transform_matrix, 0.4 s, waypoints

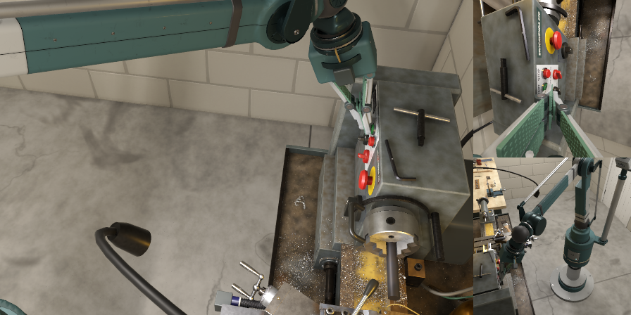R 917 -174 1182, 29 -30 -91, -64 65 -41, 0. Camera 323 -548 1867, 36 51 -78, 81 -58 0
matrix: -0.712 -0.641 0.288 0.917 -0.703 0.647 -0.297 -0.174 0.003 -0.414 -0.910 1.182; gripper: 0.000

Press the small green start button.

matrix: -0.653 -0.682 0.329 0.872 -0.735 0.466 -0.492 -0.148 0.183 -0.563 -0.806 1.175; gripper: 0.030
